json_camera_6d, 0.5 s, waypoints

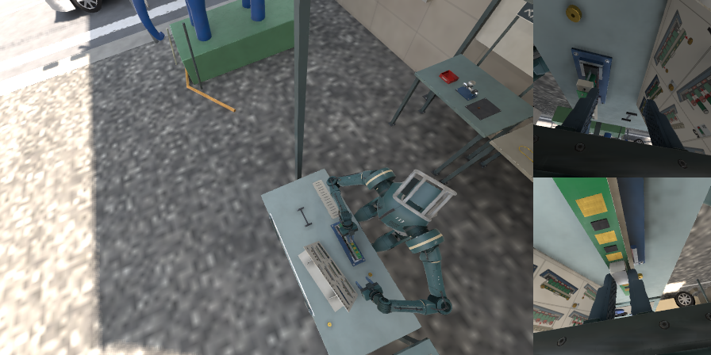R 581 430 1538, 31 84 44, 92 -38 8, 17. L 597 648 1385, -13 -16 98, -92 39 -6, 60. Base. Camera 1743, -12 -44 -89
{"right": {"position": [0.581, 0.430, 1.538], "rotation": [-0.232, -0.377, 0.897, 0.922, -0.379, 0.079], "gripper": 0.017}, "left": {"position": [0.597, 0.648, 1.385], "rotation": [0.370, 0.908, 0.197, -0.919, 0.388, -0.063], "gripper": 0.060}, "base": [0.000, 0.000, 0.000]}

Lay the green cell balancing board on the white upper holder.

{"right": {"position": [0.583, 0.436, 1.550], "rotation": [-0.229, -0.376, 0.898, 0.918, -0.390, 0.070], "gripper": 0.012}, "left": {"position": [0.597, 0.648, 1.385], "rotation": [0.374, 0.907, 0.193, -0.917, 0.393, -0.070], "gripper": 0.060}, "base": [-0.001, 0.000, 0.000]}
